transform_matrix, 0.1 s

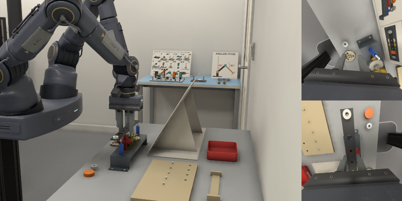R 432 -71 903, 0 0 -100, -100 0 0, 27. L 359 119 858, 0 0 -100, 88 -48 0, 39. Base. Camera 790 -1205 1257, -23 95 -21, 97 23 1
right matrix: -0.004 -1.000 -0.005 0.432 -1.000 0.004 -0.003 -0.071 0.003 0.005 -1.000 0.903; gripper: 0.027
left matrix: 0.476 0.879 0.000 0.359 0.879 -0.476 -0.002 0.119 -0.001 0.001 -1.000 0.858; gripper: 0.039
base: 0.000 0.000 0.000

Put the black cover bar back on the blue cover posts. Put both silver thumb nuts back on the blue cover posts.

right matrix: -0.003 -1.000 -0.003 0.430 -1.000 0.003 -0.002 -0.039 0.002 0.003 -1.000 0.901; gripper: 0.000
left matrix: 0.120 0.993 -0.002 0.349 0.993 -0.120 -0.001 0.146 -0.001 -0.002 -1.000 0.843
base: 0.000 0.000 0.001
